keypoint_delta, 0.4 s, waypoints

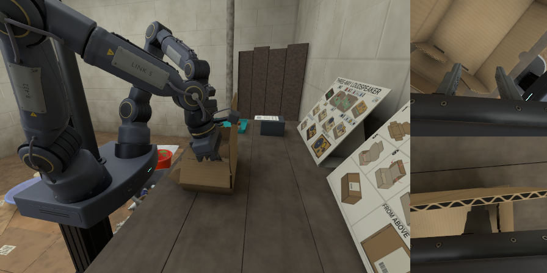R 34 285 478, 33 94 5, -21 13 -97, 0. L -15 250 673, 6 98 -21, -93 -2 -36, 54. Base. Camera 1219, -1 36 93, 100 3 0

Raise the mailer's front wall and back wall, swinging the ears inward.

R501506500499500503497501495 L471512531527516559532485483 B500500500
